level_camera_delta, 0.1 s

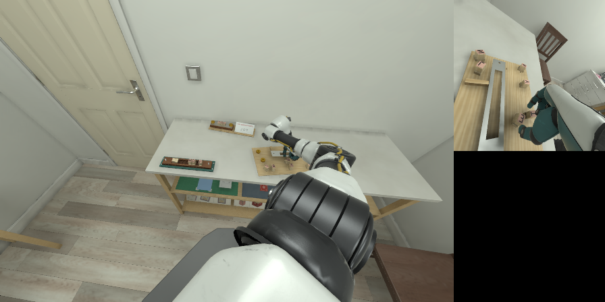R 351 655 530, -1 100 0, 87 0 -50, 24, tips 15 19 124, 15 74 125, 6 43 74, -10 40 66, -21 39 59. Base. Head -46 48. Camera 720, 0 75 66, 100 0 0

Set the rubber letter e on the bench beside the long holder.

R500504500500499499495t500505500i500496500m500500500r500500499l499500500 B500500500 E501500
